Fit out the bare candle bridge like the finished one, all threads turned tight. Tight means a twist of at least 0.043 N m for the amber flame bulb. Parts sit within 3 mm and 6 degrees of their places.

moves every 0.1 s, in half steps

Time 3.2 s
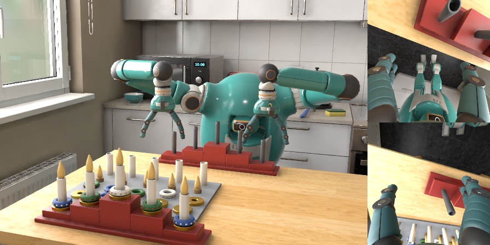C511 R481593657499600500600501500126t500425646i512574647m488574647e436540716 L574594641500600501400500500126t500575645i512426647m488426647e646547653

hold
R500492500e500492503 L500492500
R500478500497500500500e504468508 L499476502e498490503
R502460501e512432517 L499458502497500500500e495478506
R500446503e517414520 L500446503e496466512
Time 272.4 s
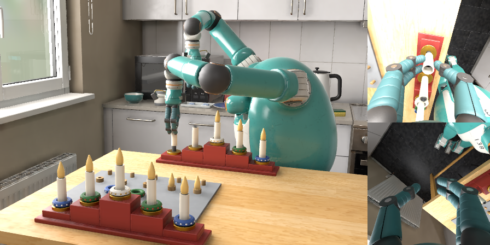C511 R508553713500600501555500417034t500474646i512524646m488525647e531487783 L492584644499600500523500597018t500519646i512485647m488483647e524531577

L476458449t500512499i500487500m500488500
L465476426t500518498i500481500m500482500
L455492406t500517497m500485500
L449500394
L449504389t500501499
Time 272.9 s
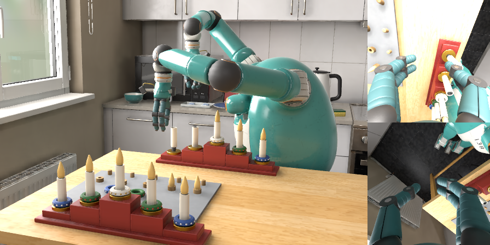C511 R508553713500600500555500417034t500474646i512524646m488525647e531487783 L482578624500600500523500597059t500542644i512466647m488466647e531530568

L449506392t500496501
L448508393t500494501
L448510393t500495501
L449514394
L451518396
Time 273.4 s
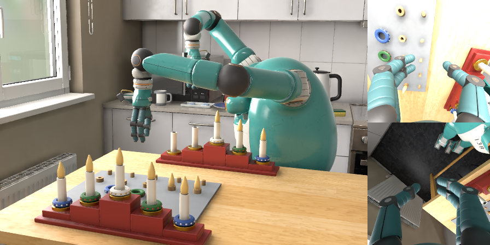C511 R508553713500600500555500417034t500474646i512524646m488525647e531487783 L468581594500600500523500597056t500537645i512465647m488464647e535532563

L450522397
L450528400
L452540404497500500500
L456550409
L464558428
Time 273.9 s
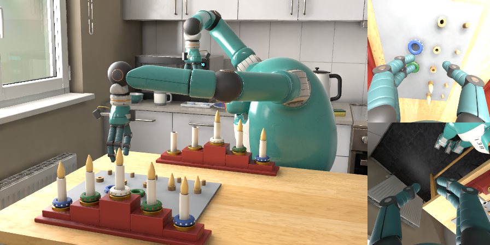C511 R508553713500600501555500417034t500474646i512524646m488525647e531487783 L455590566500600500523500597055t500537645i512465647m488464647e529537568

L473562450
L485556474
L493542490
L497522498
hold
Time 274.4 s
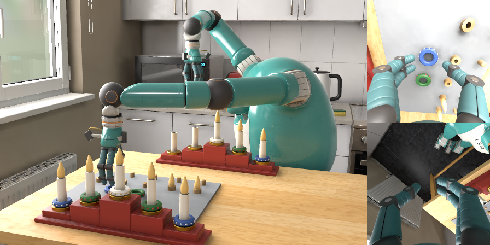C511 R508553713500600501555500417034t500474646i512524646m488525647e531487783 L452603559500600499523501597055t500537645i512465647m488464647e525543574

hold
hold
L500514500
L499526502
L497532500
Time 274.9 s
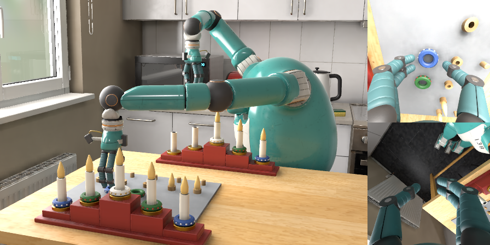C511 R508553713500600501555500417034t500474646i512524646m488525647e531487783 L452606559500600499523501597055t500537645i512465647m488464647e525545574

L498528499
L500522500
L499516502
hold
L500506500
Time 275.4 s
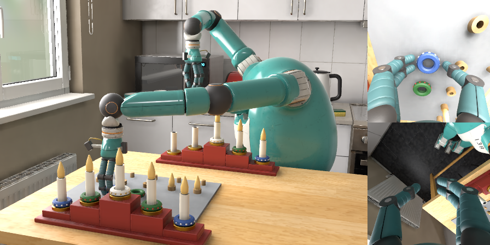C511 R509553713500600500555500417034t500474646i512524646m488525647e531487783 L451610559499600499523501597055t500537645i512465647m488464647e524547575

L500506500
Lm500501500
Lt500496501i500504500m500505500
Lt500489500i500511500m500512500
Lt500497500i500503500m500503500
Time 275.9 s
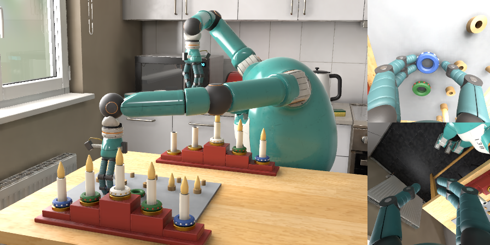C511 R509553713500600500555500417034t500474646i512524646m488525647e531487783 L452610560500600499523501597046t500533646i512470647m488469647e524547574

Lt500494499i500504499m500504499
Lt500493499i500504499m500504499
Lt500493499
L500504497i500503500
L501502496
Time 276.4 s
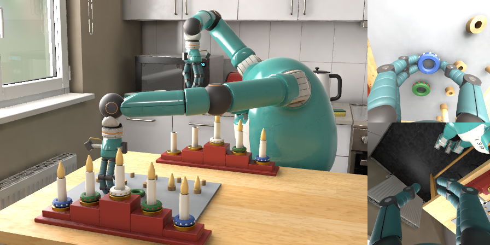C511 R509553713500600500555500417034t500474646i512524646m488525647e531487783 L451610560500600500523500597042t500531645i512472646m488471646e524547574

L501500496
L500496497
L498492499i500503499m500504499
L500486500
L502480501
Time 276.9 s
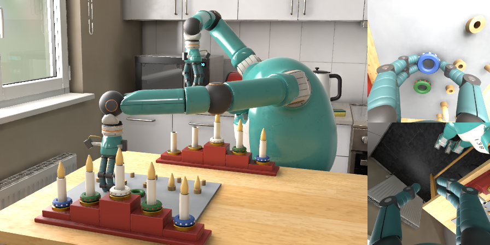C511 R508553713500600501555500417034t500474646i512524646m488525647e531487783 L452608559500600499523501597041t500530645i512472646m488471646e525546574

L502470504
L504458511
L512444527
L524434545501500498500
L535436566
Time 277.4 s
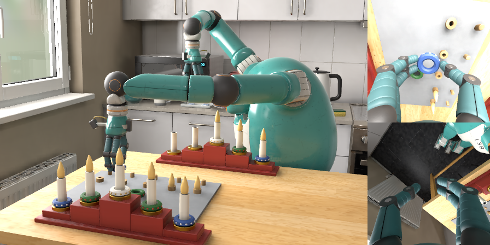C511 R508553713500600500555500417034t500474646i512524646m488525647e531487783 L455594567500600499523501597041t500530645i512472646m488471646e529540569

L541444586503500500500
L548458596e526472475
L549468602
L552474604
L552480607
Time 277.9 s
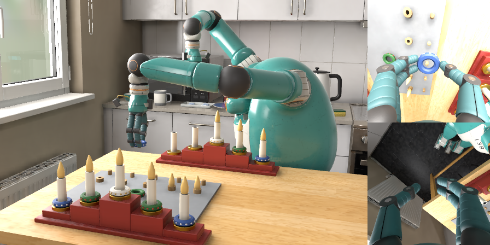C511 R508553713500600501555500417034t500474646i512524646m488525647e531487783 L469583594499600499523501597041t500530645i512472646m488471646e536533563

L551484606
L552488607
L552492607
L551496608
L551496608
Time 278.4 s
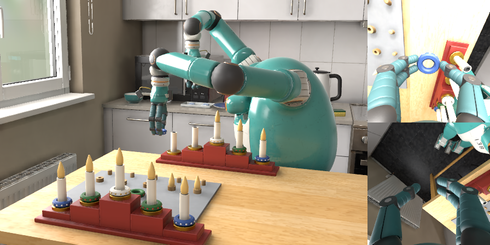C511 R508553713500600501555500417034t500474646i512524646m488525647e531487783 L482581621499600500523500597041t500530645i512472646m488471646e532531567

L551498606501500498500e467490540
L547502593
L538506579
L524514551
L512516527
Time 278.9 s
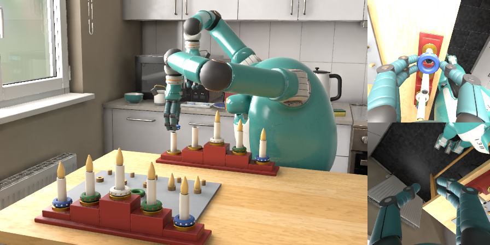C511 R508553713500600501555500417034t500474646i512524646m488525647e531487783 L493582644500600500523500597041t500530645i512472646m488471646e524530577

L506512509
hold
hold
hold
L496502499
L492506497
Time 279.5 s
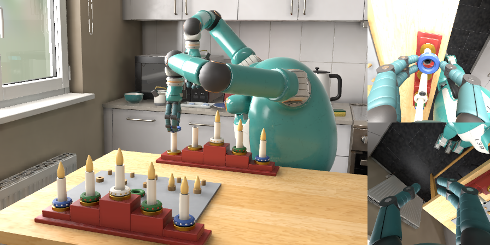C511 R508553713500600501555500417034t500474646i512524646m488525647e531487783 L493583645500600500523500597041t500530645i512472646m488471646e523531577

L495510496
L498516499
L500530500
L500542500
L500552500
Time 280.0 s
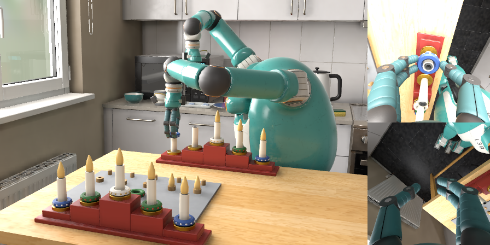C511 R508553713500600500555500417034t500474646i512524646m488525647e531487783 L493589644500600500523500597041t500530645i512472646m488471646e523535577

L500558500
L500550500
L500536500
L500522500
L500514500
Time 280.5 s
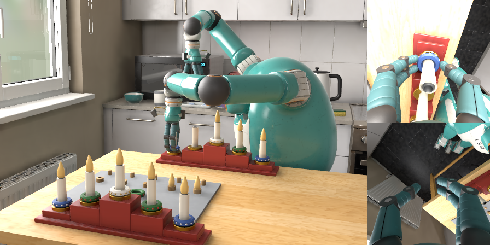C511 R508553713500600501555500417034t500474646i512524646m488525647e531487783 L493602644500600500523500597041t500530645i512472646m488471646e523541577

hold
hold
hold
L498498499t500498500i500502500m500502500
L500492500t500499500i500501500m500501500
L500476500t500501500i500498500m500498500
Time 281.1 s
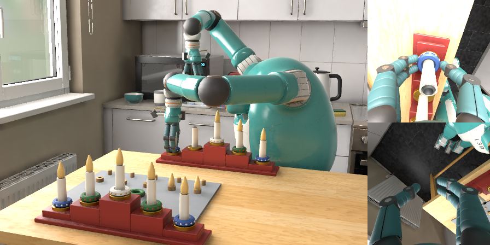C511 R508553713500600501555500417034t500474646i512524646m488525647e531487783 L493602644500600500523500597042t500531645i512472646m488471646e523541577

L501456498497500500500t500503500i500497500m500497500
L499428492t500504500i500496500m500496500
L496410485t500505500i500495500m500495500
L493420470
L488442449i500497500e526466472
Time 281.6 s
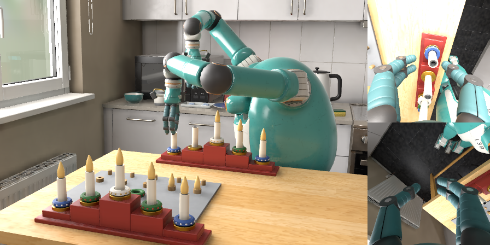C511 R508553713500600500555500417034t500474646i512524646m488525647e531487783 L492583641500600499523501597052t500536645i512467646m488466646e525531575

L481470423i500498500e536480459
L475490404
L473500390
L471504383
L469506379
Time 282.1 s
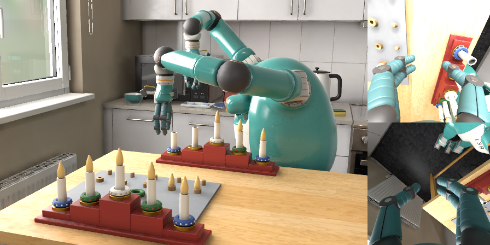C511 R508553713500600500555500417034t500474646i512524646m488525647e531487783 L485579614500600499523501597054t500536645i512465646m488465646e537530562

L470510377
L470512377
L469516379
L470520380
L471526383
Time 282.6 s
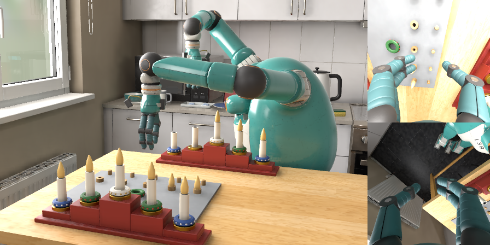C511 R508553713500600500555500417034t500474646i512524646m488525647e531487783 L477583580500600499523500597054t500536645i512465646m488465646e546533555

L471536386
L472546391
L477558410
L482566434
L489560464e493520502
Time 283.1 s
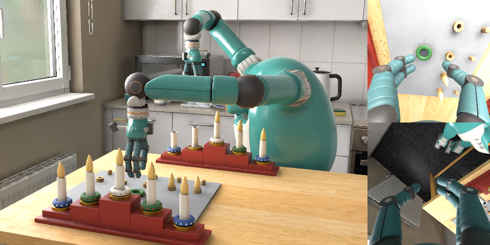C511 R508553713500600501555500417034t500474646i512524646m488525647e531487783 L470597553501600500523500597054t500536645i512465646m488465646e544539555

L495544486
L500522497
L500506500
hold
hold
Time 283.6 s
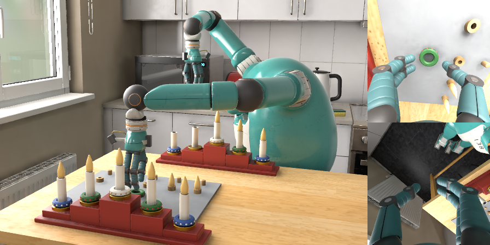C511 R508553713500600500555500417034t500474646i512524646m488525647e531487783 L470603552500600499523501597054t500536645i512465646m488465646e544541555

L499514502
L498526503
L499530502
L500528500
L500522500
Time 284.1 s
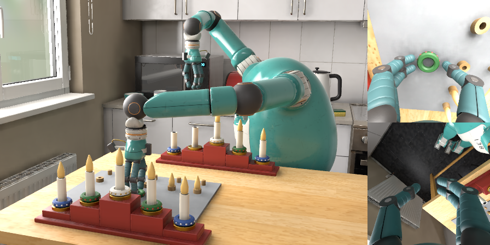C511 R508553713500600501555500417034t500474646i512524646m488525647e531487783 L470610552500600499523501597054t500536645i512465646m488465646e543544555

L500514500
hold
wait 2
L500506500
Lt500496500i500504500m500504500
Lt500489500i500511500m500511500
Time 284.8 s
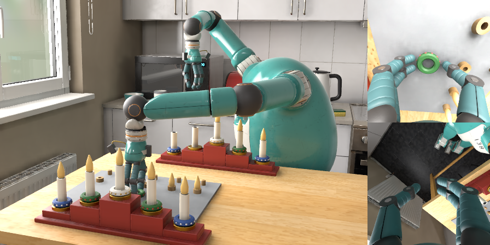C511 R509553713500600500555500417034t500474646i512524646m488525647e531487783 L470610552500600499523501597054t500536645i512466646m488465646e543544556

Lt500497500i500502500m500502500
Lt500494499i500503500m500504500
Lt500494499i500502500m500503500
hold
L500504500m500503500
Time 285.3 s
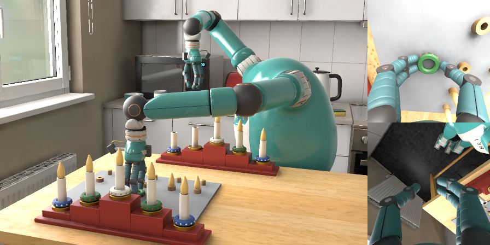C511 R509553713500600501555500417034t500474646i512524646m488525647e531487783 L469610552500600499523501597042t500531645i512471646m488471646e543544556

L500502500i500503500m500504500
L501500498
L501496498t500495499m500504499
L500492500
L499484502
L502476501
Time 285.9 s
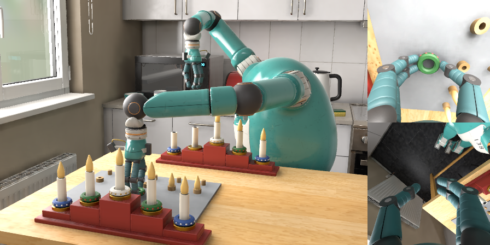C511 R508553713500600501555500417034t500474646i512524646m488525647e531487783 L469608552500600499523501597041t500530645i512472647m488471646e543544555

L502464504
L506452509
L512436524
L522424541
L532426561
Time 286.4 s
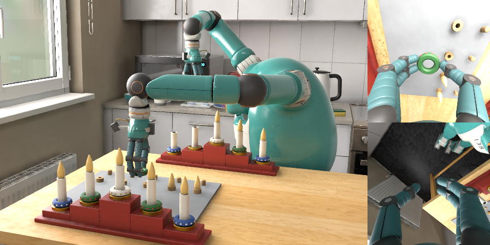C511 R508553713500600501555500417034t500474646i512524646m488525647e531487783 L472593557500600499523501597041t500530645i512472647m488471646e546537554

L538434579503500500500
L546446592
L550456600
L552464604
L552472607e502478504
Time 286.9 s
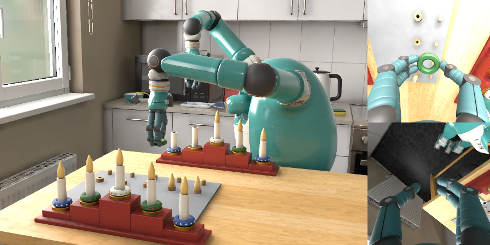C511 R508553713500600501555500417034t500474646i512524646m488525647e531487783 L485579583499600499523501597041t500530645i512472647m488471646e552530552

L554480608
L553484610
L553490610
L553492610
L554494608
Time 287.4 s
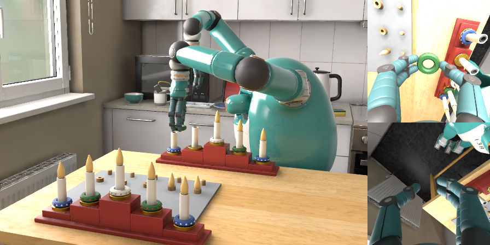C511 R508553713500600501555500417034t500474646i512524646m488525647e531487783 L499574613499600499523501597041t500530645i512472647m488471646e546526556

L554498608i500504499
L548502599e452484544
L540504583e456486542
L528512553
L514518528
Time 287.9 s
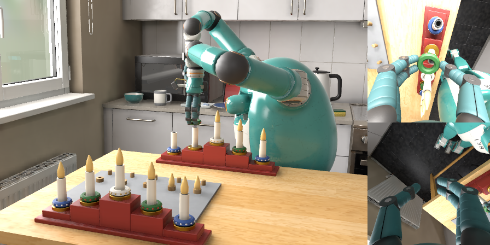C511 R508553713500600501555500417034t500474646i512524646m488525647e531487783 L511576636500600499523501597041t500530645i512472646m488471646e534524566

L504510511
hold
L500502500
hold
hold
L498502499
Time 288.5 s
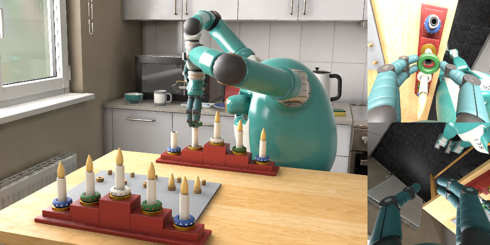C511 R508553713500600501555500417034t500474646i512524646m488525647e531487783 L512577638500600500523500597041t500530645i512472646m488471646e533525567

L498506496
L500510497
L500516500
L500530500
L500542500
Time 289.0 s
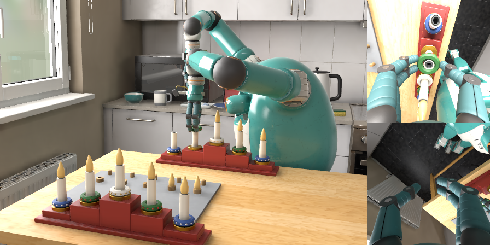C511 R508553713500600500555500417034t500474646i512524646m488525647e531487783 L512583637500600500523500597041t500530645i512472646m488471646e533527567

L500552500
L498558499
L498550499
L500536500
L500522500
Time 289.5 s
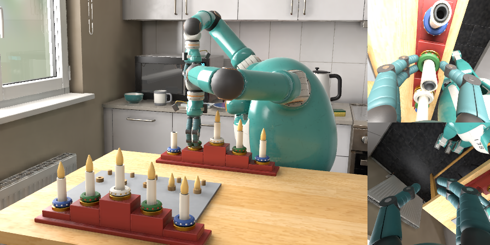C511 R508553713500600501555500417034t500474646i512524646m488525647e531487783 L512595637500600500523500597041t500530645i512472646m488471646e532535566

L500514500
hold
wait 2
L500498500t500498500i500502500m500502500
L500494500t500499500i500501500m500501500
L500478500t500501500i500498500m500498500
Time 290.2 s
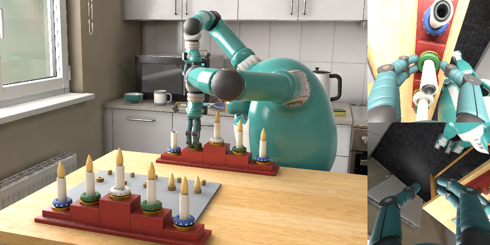C511 R508553713500600501555500417034t500474646i512524646m488525647e531487783 L512595637500600500523500597042t500530645i512472647m488471646e532535566

L500458500t500503500i500497500m500497500
L498430496500498500500t500504500i500496500m500496500
L497410488500494500500t500505500i500494500m500495500e517446498
L495418476500488500500
L492438461500480500500
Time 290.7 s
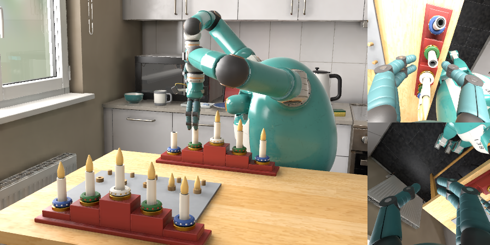C511 R508553713500600500555500417034t500474646i512524646m488525647e531487783 L511577635499600500518500598052t500535645i512466647m488466646e536525565

L486468439498468499500
L477490420500458500500
L473502400500450500500
L471506386500442500500
L471510383500438500500
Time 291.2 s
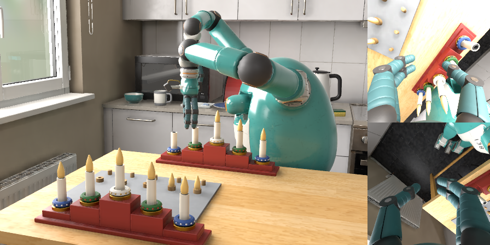C511 R508553713500600500555500417034t500474646i512524646m488525647e531487783 L505573611500600500476500597054t500536645i512465647m488465646e551524554

L469514382500438500500e560498470
L469518382500440500500
L469524384500440500500
L471536388498442499500
L473548397497448500500
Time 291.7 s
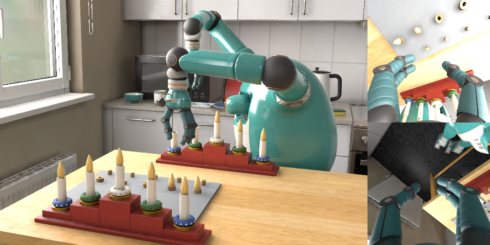C511 R509553713500600500555500417034t500474646i512524646m488525647e531487784 L497580579501600500427501568054t500536645i512465647m488465646e563526548

L479560419499458502500
L484566441499468502500
L491558466499482502500
L497542488
L500522500
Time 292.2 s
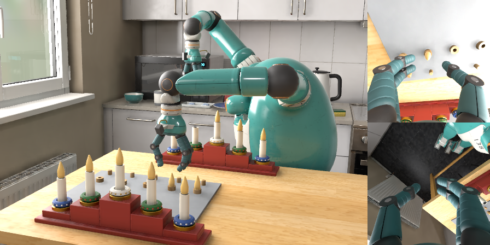C511 R508553713500600500555500417034t500474646i512524646m488525647e531487784 L493594565501600500412500547054t500536645i512465647m488465646e565531546

L500508503
hold
hold
L500508500t500496500i500504500m500504500
L500520500t500495500i500505500m500505500
